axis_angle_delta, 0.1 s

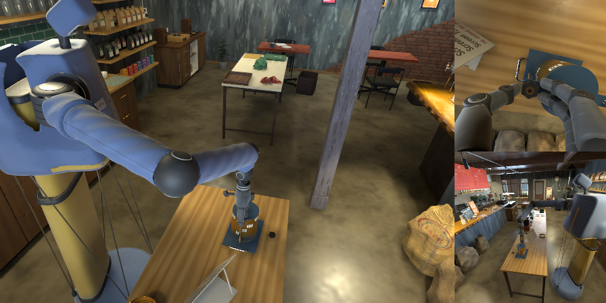R 751 -270 191, 2 -1 -100, 22 98 0, 34, tips 0 -29 177, 15 28 178, -15 28 178. Base. Camera 585 -1206 1146, 8 84 -53, 100 -8 3

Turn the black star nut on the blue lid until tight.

position: 0.0 0.0 0.0; rotation: -0.01 0.02 1.00 24.1; gripper: 3.5; thumb: 0.0 0.0 0.0; index: 0.0 0.0 0.0; middle: 0.0 0.0 0.0
base: 0.0 0.0 0.0
